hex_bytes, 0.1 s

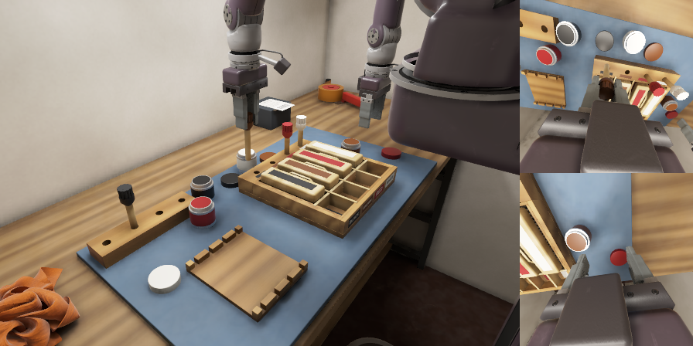R 307 357 913, 0 100 1, 64 0 77, 70. L -35 288 737, -1 100 -1, 63 1 78, 27. Base. Camera 1276, -1 50 87, 100 2 0

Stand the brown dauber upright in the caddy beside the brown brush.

8008058028008008004037B68F982B800800800FF2800800800
